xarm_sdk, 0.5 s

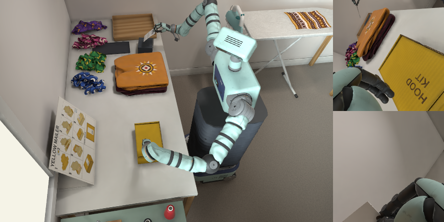R 386 -616 222, 85 -15 -50, 49 -8 87, 0, tips 13 34 103, 17 41 105, 2 41 104. L 559 274 137, 21 -3 -98, 2 100 -3, 36, tips 13 -16 104, 17 -64 105, 4 -65 105. Base. Camera 600 910 1368, -13 -58 -81, -99 16 4
right.set_servo_cartesian([385.8, -616.4, 222.1, 120.1, 0.1, 80.3])
right.set_gripper_position(0)
right.move_thumb(12.7, 34.2, 102.8)
right.move_index(17.2, 41.0, 104.9)
right.move_middle(2.2, 41.1, 104.1)
left.set_servo_cartesian([558.7, 274.2, 137.3, -178.4, 11.9, 179.3])
left.set_gripper_position(377)
left.move_thumb(13.0, -16.1, 104.4)
left.move_index(17.2, -64.1, 105.2)
left.move_middle(3.7, -64.8, 105.0)
base.move(0.0, 0.0, 0.0)

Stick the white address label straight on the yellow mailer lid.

right.set_servo_cartesian([456.4, -513.7, 227.0, 120.2, 0.0, 82.9])
right.move_thumb(16.0, 57.6, 90.5)
right.move_index(15.9, 22.4, 94.3)
right.move_middle(4.4, 32.2, 98.7)
left.set_servo_cartesian([559.5, 274.0, 136.9, -178.4, 11.9, 179.3])
left.set_gripper_position(386)
left.move_thumb(13.1, -14.6, 104.9)
left.move_index(18.2, -63.8, 105.9)
left.move_middle(3.7, -64.4, 105.7)
